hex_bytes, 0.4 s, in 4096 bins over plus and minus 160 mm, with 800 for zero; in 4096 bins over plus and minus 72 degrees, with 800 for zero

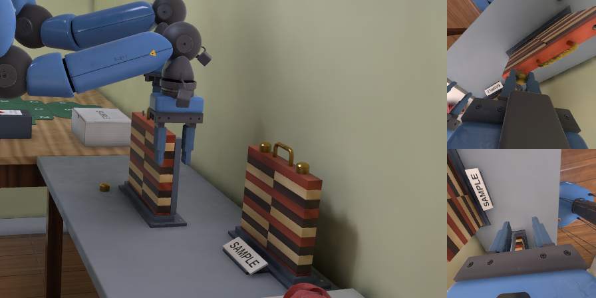R -71 323 1267, -1 100 0, -93 -1 -37, 44. L -112 277 1475, 0 100 0, 38 0 92, 25. Base. Camera 520, 2 23 97, 100 -9 0

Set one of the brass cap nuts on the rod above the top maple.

80080080080080080087F7EB7FE879800800800FFF800800800
